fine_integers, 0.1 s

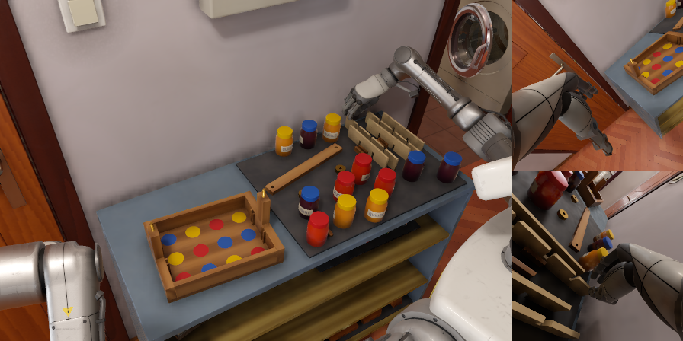R 731 -498 79, 37 3 -93, 22 97 12, 15, tips 16 35 134, 26 66 135, 6 66 135, -11 43 72. L 548 516 265, 0 0 -100, -94 34 0, 104, tips 9 10 133, 25 -112 135, 7 -113 135, -11 -113 131. Base. Camera 18 555 944, 55 -49 -68, -65 -76 2
73120,-49844,7857,3338,27426,1133,1476,1604,3524,13402,2563,6621,13532,641,6618,13509,-1081,4344,7169,54795,51602,26484,-17983,25743,11,10370,877,989,13310,2490,-11247,13484,652,-11255,13531,-1134,-11320,13130,0,0,0

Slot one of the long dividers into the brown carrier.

73103,-49906,6808,3343,27431,1139,1489,1571,3520,13401,2567,6632,13536,640,6628,13514,-1117,4347,7174,54798,51603,26477,-17986,25745,14,10370,877,989,13310,2490,-11247,13484,652,-11255,13531,-1134,-11320,13130,2,-3,1
